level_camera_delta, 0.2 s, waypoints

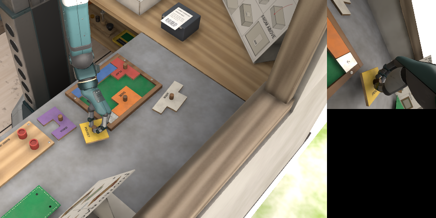R -142 1245 845, -26 91 -31, 77 0 -64, 9, tips 15 35 124, 24 58 126, 7 59 125. Base. Camera 1311, 6 80 60, 100 -7 0

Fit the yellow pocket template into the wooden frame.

R554472581501492499491t500506498i499498499m500498499 B500500500
